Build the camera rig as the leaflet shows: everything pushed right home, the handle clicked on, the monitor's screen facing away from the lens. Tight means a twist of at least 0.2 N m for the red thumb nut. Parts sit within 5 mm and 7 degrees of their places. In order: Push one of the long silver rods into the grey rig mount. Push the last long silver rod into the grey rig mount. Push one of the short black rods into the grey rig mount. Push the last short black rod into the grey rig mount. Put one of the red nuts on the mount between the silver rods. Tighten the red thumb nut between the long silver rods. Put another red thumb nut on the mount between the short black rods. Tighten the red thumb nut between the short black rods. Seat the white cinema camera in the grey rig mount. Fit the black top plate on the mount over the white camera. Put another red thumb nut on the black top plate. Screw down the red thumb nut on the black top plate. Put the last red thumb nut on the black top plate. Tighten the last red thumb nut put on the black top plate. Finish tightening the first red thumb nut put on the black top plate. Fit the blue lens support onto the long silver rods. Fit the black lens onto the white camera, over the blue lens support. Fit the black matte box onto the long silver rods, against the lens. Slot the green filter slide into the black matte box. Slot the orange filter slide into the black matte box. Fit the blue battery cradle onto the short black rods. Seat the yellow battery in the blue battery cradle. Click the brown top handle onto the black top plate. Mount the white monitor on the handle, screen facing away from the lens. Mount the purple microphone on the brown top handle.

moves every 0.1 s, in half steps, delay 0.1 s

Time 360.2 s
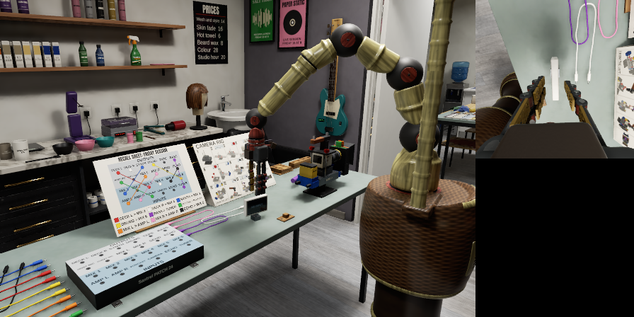C516 R515626579499600501444499583042e593486564

R501540502
R501540502
R504534499
R506528498
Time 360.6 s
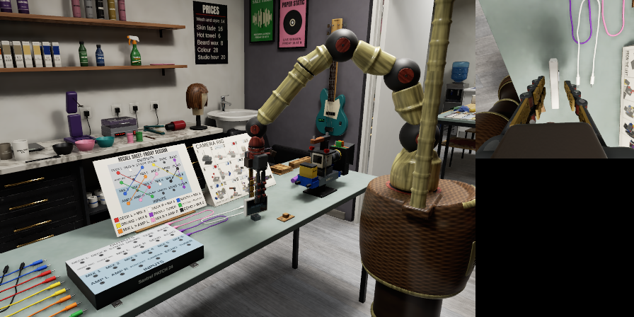C516 R514635579499600501445499584042e589491565

R504514499
R502506501
hold
hold
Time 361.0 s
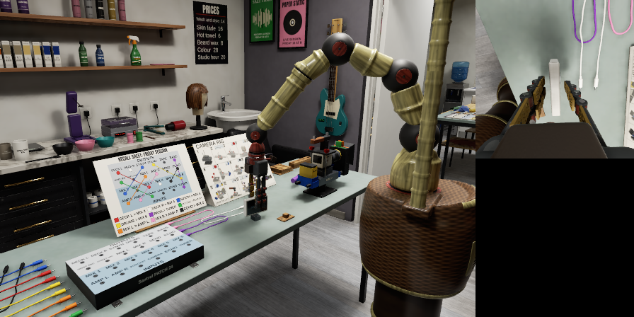C516 R515640579499600501445499583042e587493565

R502496499500500500466
hold
hold
hold
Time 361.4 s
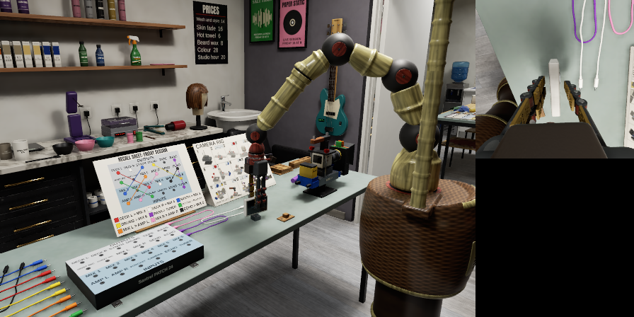C516 R515640579499600501445499583039e587493565

hold
hold
hold
hold
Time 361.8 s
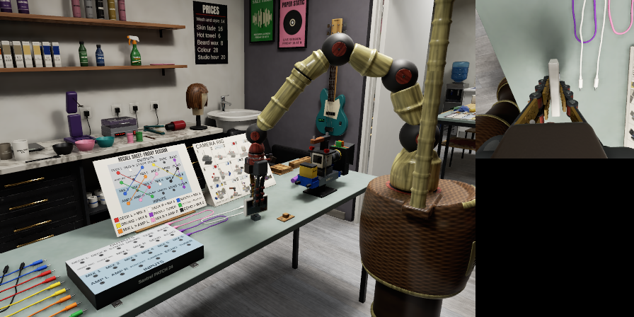C516 R515640579499600501445499583018e587493565

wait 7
R502496499
hold
hold
R502490499
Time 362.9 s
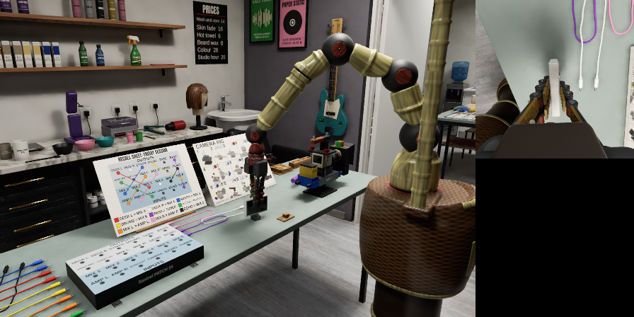C516 R514640579499600501445499583017e586493565

R502482501
R508468506
R518458513
R532444524500502500500
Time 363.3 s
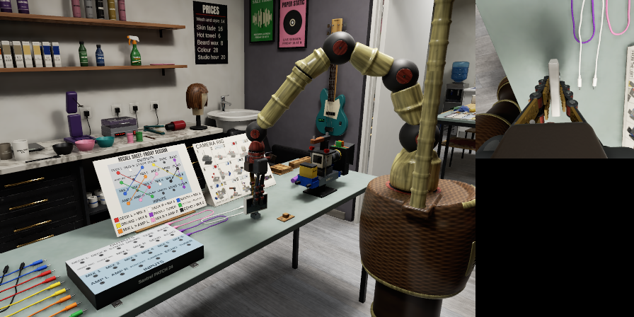C516 R515637580499600501445499583017e588491565

R543434535500504500500
R552428545500508500500
R560428551499514498500
R563430555499522498500
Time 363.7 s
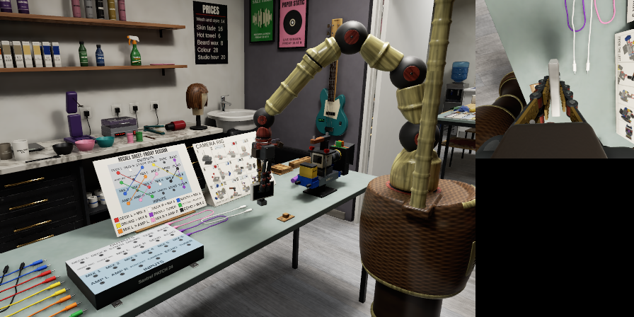C516 R523624587498600501448498585017e599482567

R564428557499530498500
R564428557499534498500
R564428557501538498500
R564428557501540498500
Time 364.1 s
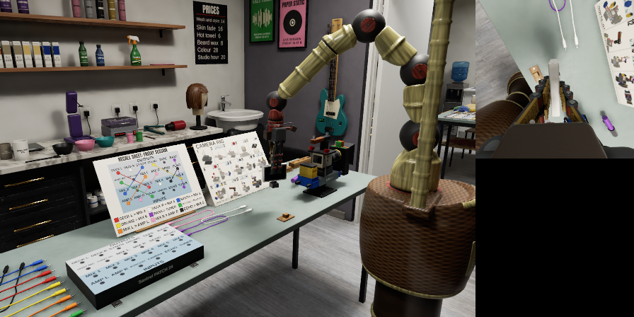C516 R536609599498600500466499594017e614473569

R564428557500540500500
R564428557500538500500
R566428556501538498500
R564426557501540498500
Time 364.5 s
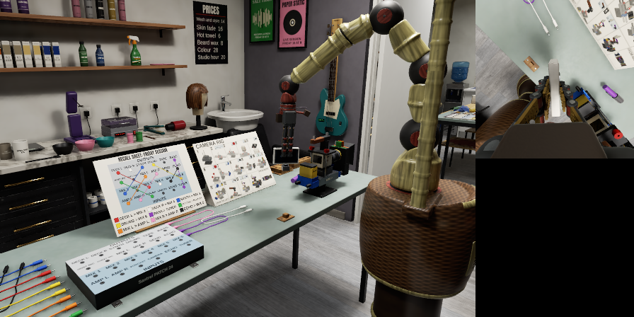C516 R550595611498600500495500600017e628467568

R564428557499540498500
R564428557499540498500
R565428559501540498500
R564428557501540498500
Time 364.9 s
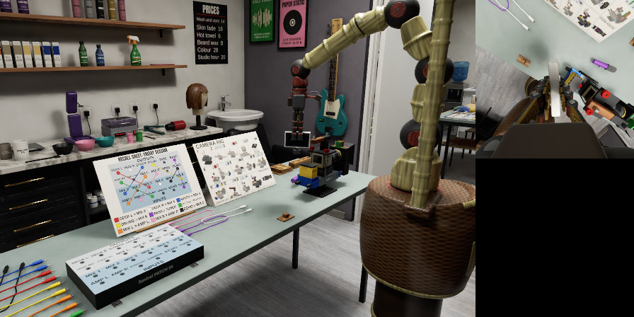C516 R563579623498600500524500597017e639463566

R562428555502538499500
R559432554502536499500
R556438551499536498500
R548454543499532498500
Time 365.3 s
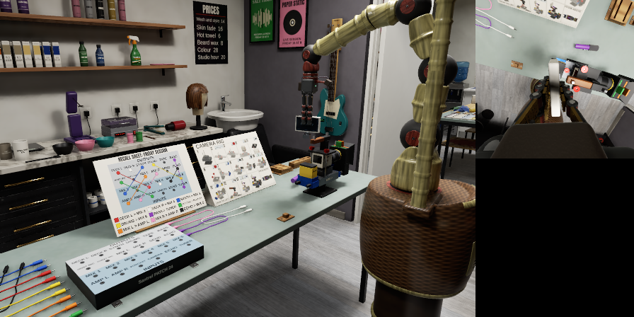C516 R576565635498600501550500586017e647460563

R539470535501528498500
R527488523502524499500
R516502514500520500500
R508510506500512500500
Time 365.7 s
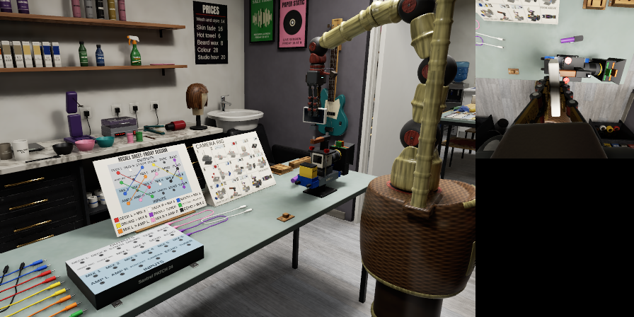C516 R585559643499600501568500574017e649460563

R502510501502506499500
R502504499502504499500
R504498499500502500500
hold
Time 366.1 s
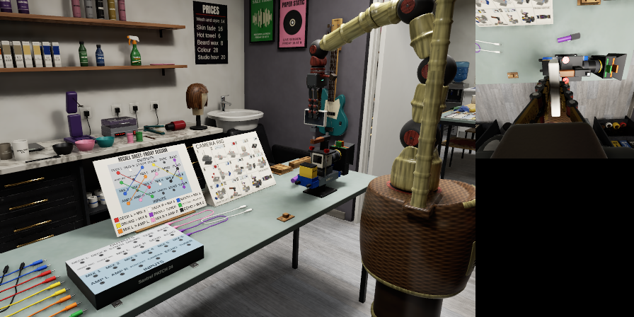C516 R585561644500600502572499569017e648460564

hold
hold
R501502498
R501506498
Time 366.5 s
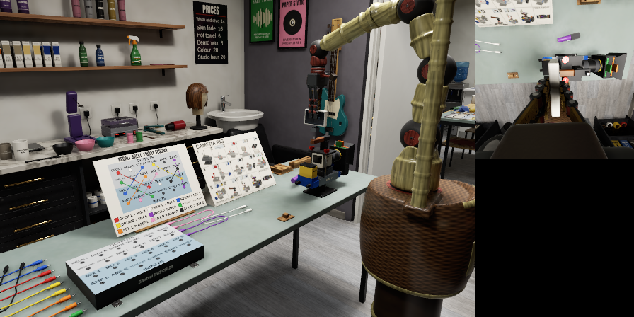C516 R585561644499600501573500569017e648460564

R501508498
R503506497
R503508497
R503508497
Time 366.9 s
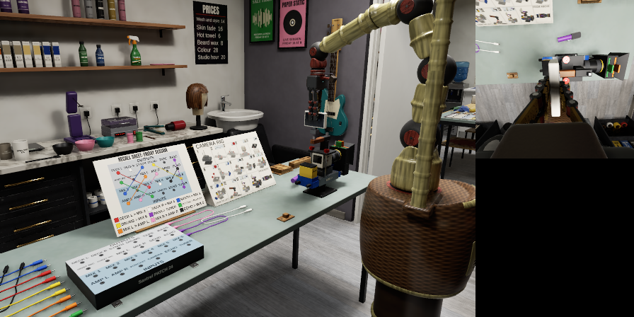C516 R585564644499600501572500569017e648460565

R502508499
R502508499
R502508499
R502508499
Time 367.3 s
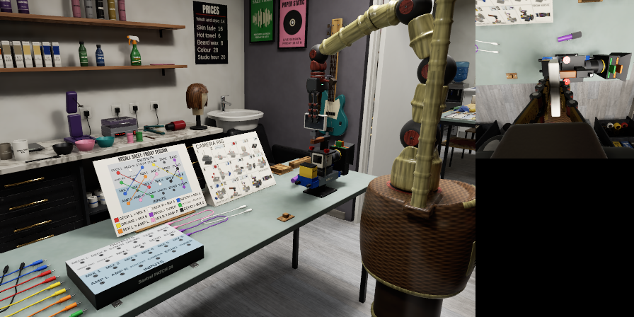C516 R585567644499600501572500569017e647461565

R502506499
R504510499
R504514499
R502516499
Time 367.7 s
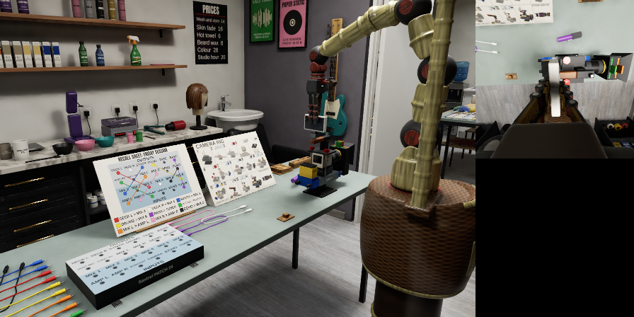C516 R585568644499600502572500569017e647461566

R502518499
R502520499
R504524499
R504526499
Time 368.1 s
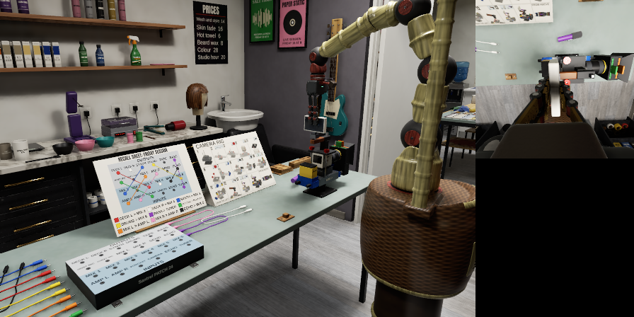C516 R585569644499600501572499569017e647461566

R504526499
R504522499
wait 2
R501508498500500500517
R501500498
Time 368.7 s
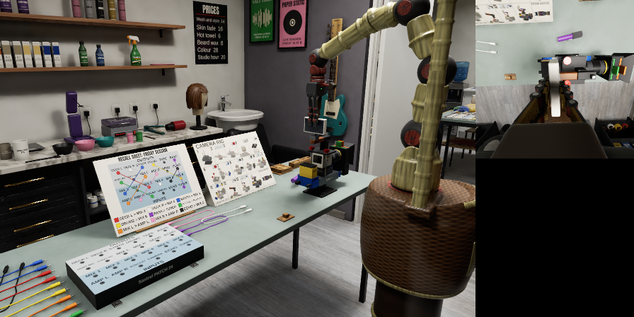C516 R585570644499600501572499569017e646461567

R501498498
hold
R503496497
hold
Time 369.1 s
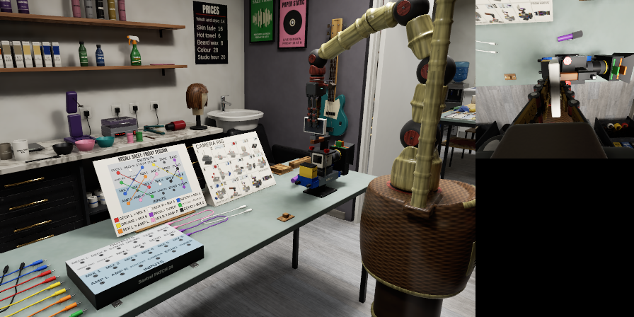C516 R585571644500600501572499569026e646461567

hold
hold
hold
hold
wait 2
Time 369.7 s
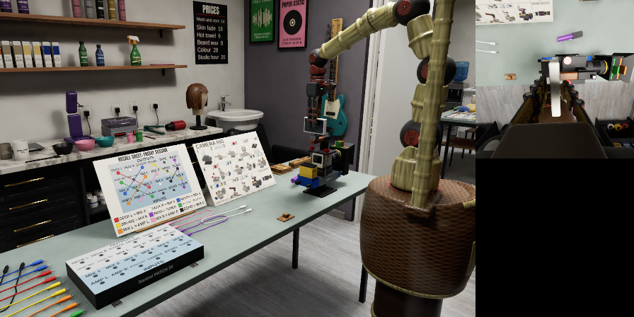C516 R585570644500600501572499569035e647461566

R502498499
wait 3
R504490499
R504478499
R504462499
R504450501
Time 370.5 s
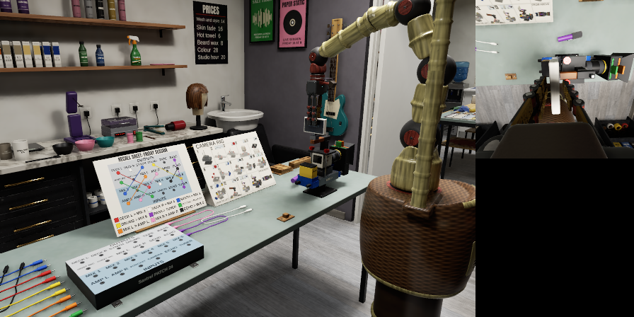C516 R585566644499600501572499569035e647461565

R503444510500504500500
R502444522498508501520
R500454544496514501500
R500466565496522501500
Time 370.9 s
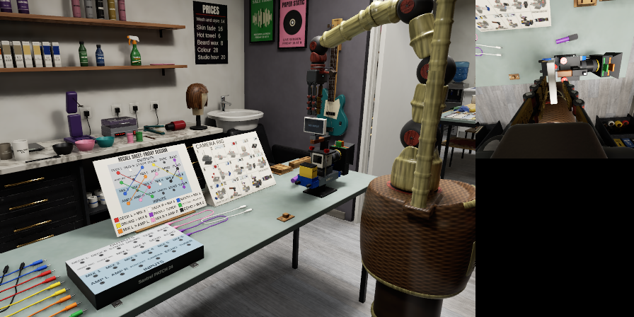C516 R585556647499600501575500566035e648460565

R497480586494528502500
R499492598495532504500
R499508598495536504500
R499522585494538502500
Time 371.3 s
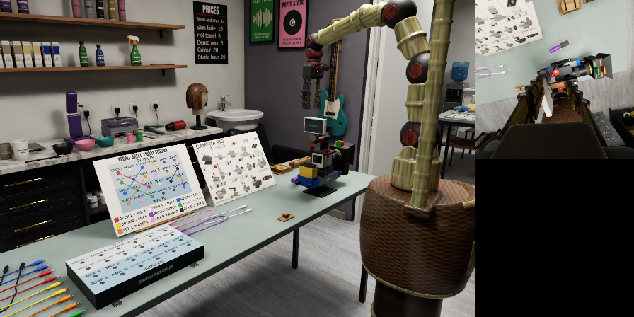C516 R584553667497600497588504548053e642463578

R500544566494536502500
R500566550494536502500
R501584533494536502500
R500598523494536502500
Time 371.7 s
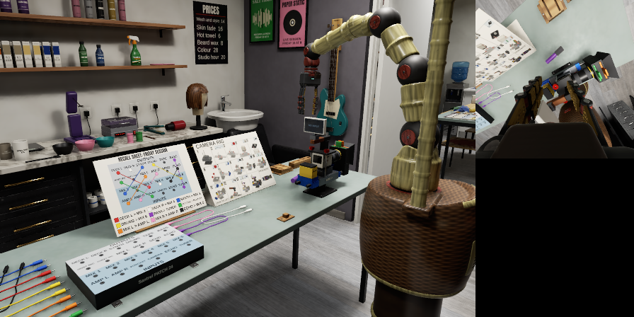C516 R584565681494600492597507521055e636469594

R499604519494536502500
R499604519494536500500
R499604519494536500500
R501604518494536500500
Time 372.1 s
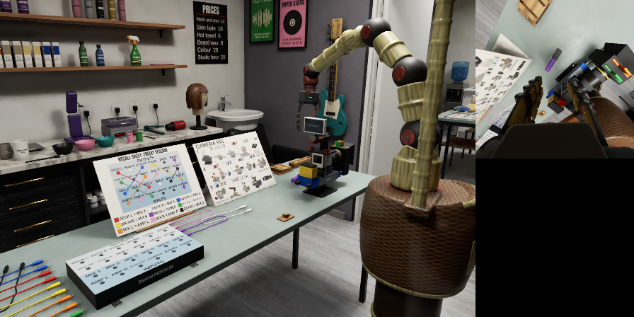C516 R584588686491599488599508494055e633477605

R501602516492536500500
R499602517492536500500
R498602513491534498500
R496598507493532498500
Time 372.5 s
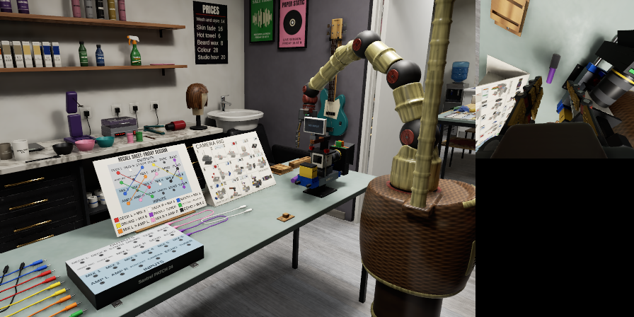C516 R584611691488598483594506467055e630487617

R496590499493530498500
R493578491493528498500
R493560490496522499500
R492544488498516499500
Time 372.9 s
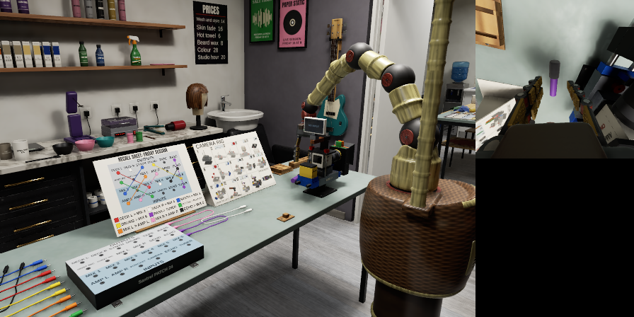C516 R582630691486597480585501447055e627498626

R495528489498512501500
R498516492500506500500
R501506496500502500500
hold
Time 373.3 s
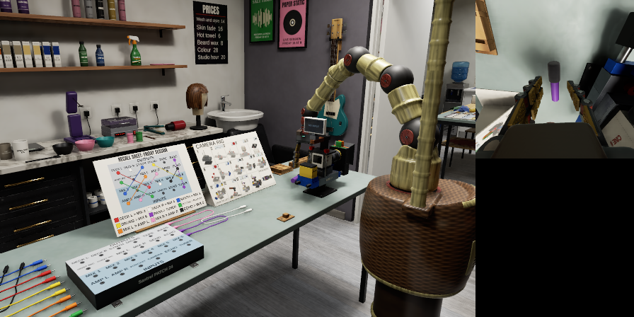C516 R582636690485597480581500441055e625502628

hold
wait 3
R499494496
hold
hold
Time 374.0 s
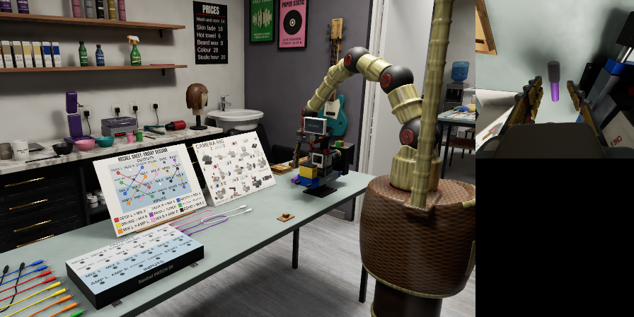C516 R581636689485597479581500441055e625502629

hold
R499502496
R496510493
R493526490502502499500
R493538490
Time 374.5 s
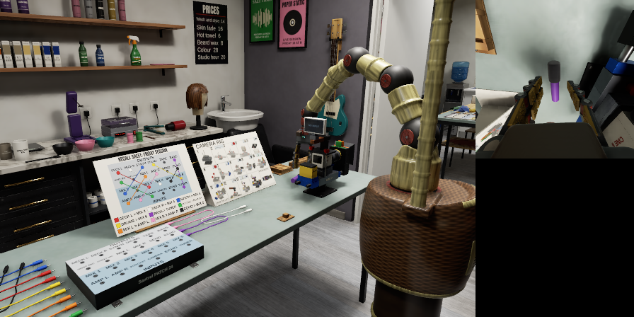C516 R581638689485597479581500441055e625503629

R492546488
R492546486
R494540487
R495528491
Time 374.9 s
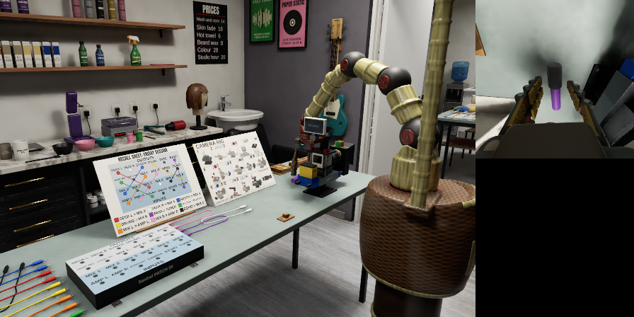C516 R579648687485597480580500440055e622507631

R498516492
R498508494
hold
hold
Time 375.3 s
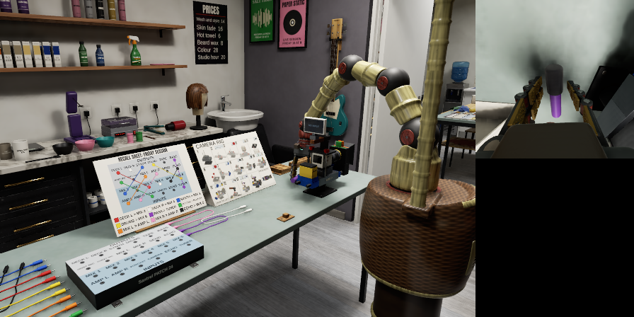C516 R578653686485597480580500440055e621510632

R501496498500500500464
hold
hold
hold
hold
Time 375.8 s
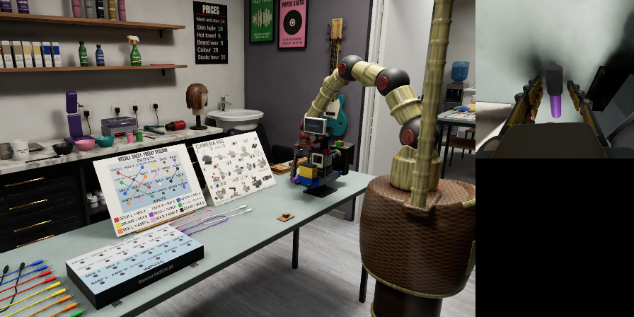C516 R578653686485597480580500440054e621510632

hold
hold
hold
hold
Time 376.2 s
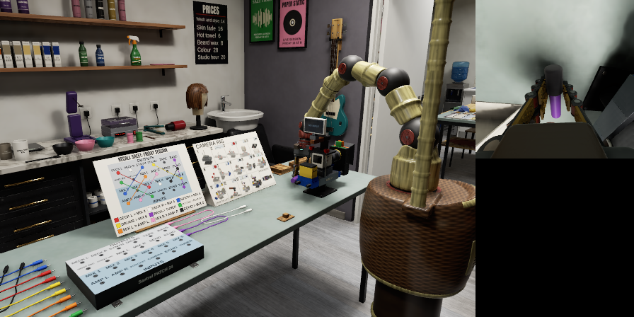C516 R578653686485597480580500440030e621510632

hold
hold
hold
hold
